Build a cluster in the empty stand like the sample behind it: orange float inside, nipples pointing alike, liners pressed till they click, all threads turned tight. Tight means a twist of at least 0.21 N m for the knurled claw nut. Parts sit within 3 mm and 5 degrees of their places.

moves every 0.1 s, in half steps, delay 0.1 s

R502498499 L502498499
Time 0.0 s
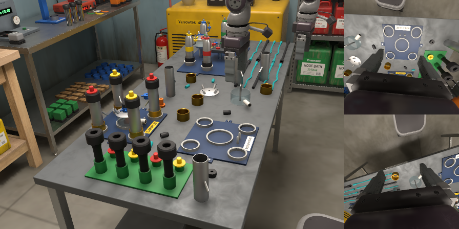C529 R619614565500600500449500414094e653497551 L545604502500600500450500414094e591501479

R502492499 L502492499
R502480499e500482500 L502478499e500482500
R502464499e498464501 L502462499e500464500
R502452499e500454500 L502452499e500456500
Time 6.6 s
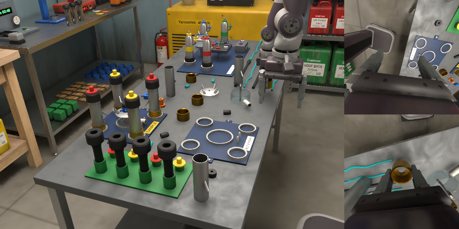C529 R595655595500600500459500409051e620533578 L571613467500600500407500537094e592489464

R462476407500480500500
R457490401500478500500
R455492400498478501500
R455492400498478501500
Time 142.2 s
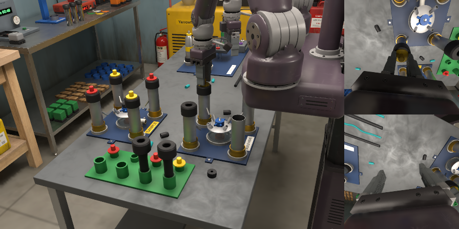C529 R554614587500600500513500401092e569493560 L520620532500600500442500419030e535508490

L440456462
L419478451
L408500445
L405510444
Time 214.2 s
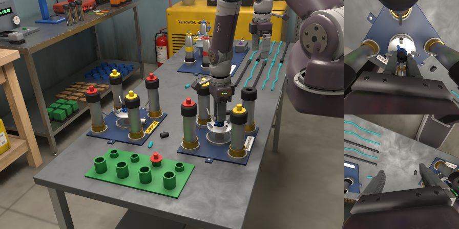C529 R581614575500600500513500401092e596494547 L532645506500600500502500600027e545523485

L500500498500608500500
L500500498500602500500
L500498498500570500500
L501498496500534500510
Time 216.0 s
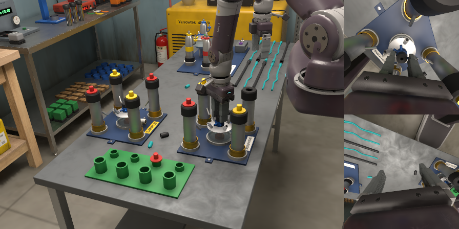C529 R581614575500600500513500401092e596494547 L532645506500600500437500577036e545523484

L502498498500390500500
L502498498500390500500
L502498498500390500500
L502500498500390500500
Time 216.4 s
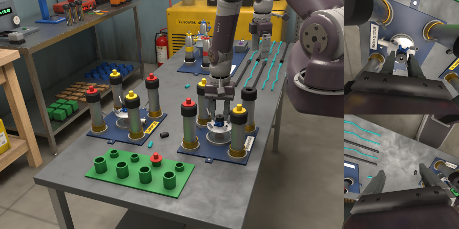C529 R581614575500600500513500401092e596494547 L532645506500600500400500507036e545523484

L502500498500392500500
L502498498500392500500
L502498498502392500500
L502498498502390500500
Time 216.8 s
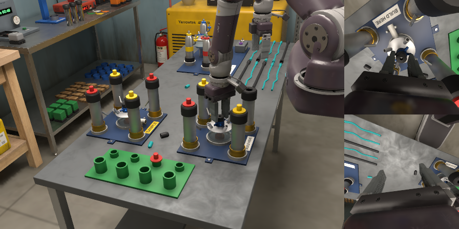C529 R581614575500600500513500401092e596494547 L532645506500600500426500433036e545523484

L502498498500390500500
L500498498500392500500
L502500498500392500500
L502500498500390500500
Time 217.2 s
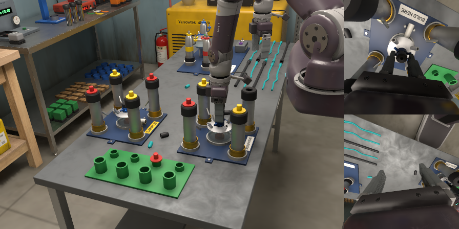C529 R581614575500600500513500401092e596494547 L532645506500600500499500400036e545523484

L502498498500392500500
L502498498500392502500
L502498498500390502500
L502498498502392500500
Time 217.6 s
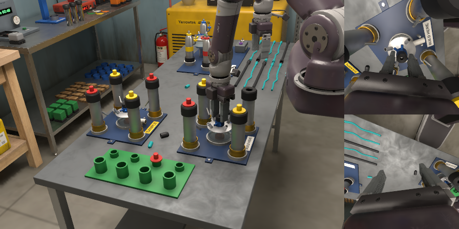C529 R581614575500600500513500401092e596494547 L532646506500600499572500430036e545523484

L500498498502398500500
L499498496500430500500
L501498496500466500500
L502498498
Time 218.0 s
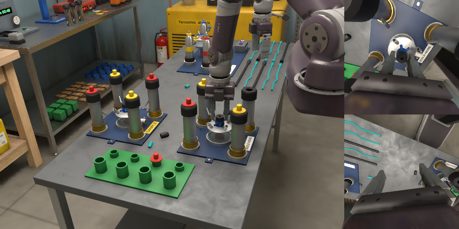C529 R581614575500600500513500401092e596494547 L532645506500600500599500485036e545523484

hold
hold
L502498498500500500483
hold
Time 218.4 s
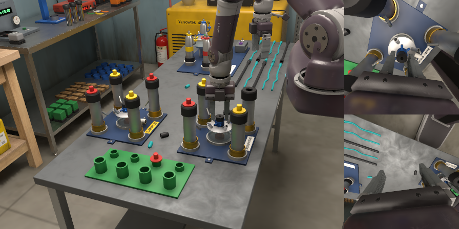C529 R581614575500600500513500401092e596494547 L532645506500600500599500487035e545523484

hold
hold
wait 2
L502500498500544500500
L502500498500588500500
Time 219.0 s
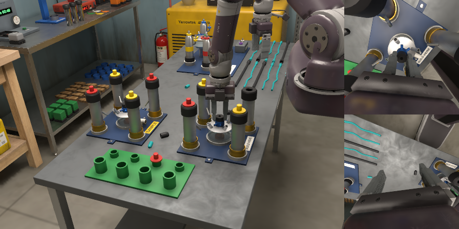C529 R581614575500600500513500401092e596494547 L532645506500600500597500475027e545523484

L502500498500604500500
L502500498500606500500
L502500498500606500500
L502500498500606500500
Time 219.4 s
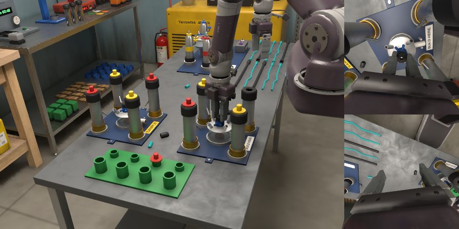C529 R581614575500600500513500401092e596494547 L532645506500600500551500414027e545523484

L502500498500606500500
L502500498500604500500
L501500496500606500500
L501500496500606500500
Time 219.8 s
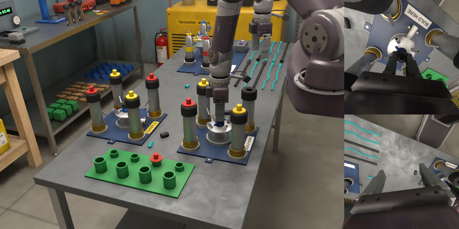C529 R581614575500600500513500401092e596494547 L532645506500600500475500403027e545523484

L501500496500606500500
L501500496500604500500
L501500496498604500500
L502500498498606500500
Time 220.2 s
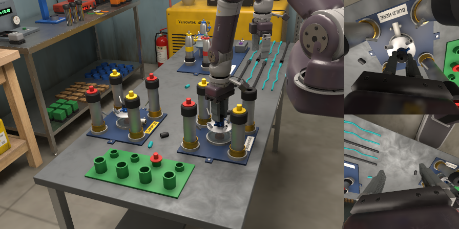C529 R581614575500600500513500401092e596494547 L532646506500600500414500449027e545523484

L502500498500606500500
L502500498500606500500
L502500498500606500500
Re500500498 L502500498500600500500e497498507
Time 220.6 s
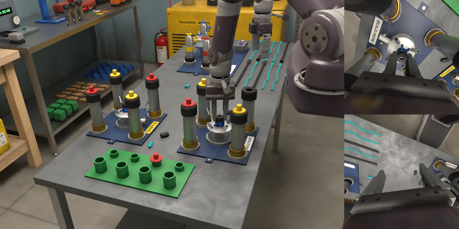C529 R581614575500600500513500401092e596494547 L532646506500600500403500526027e545523484

L500500498500574500500
L500498498500548500500
L500498498500534500500
L500498498500532500500
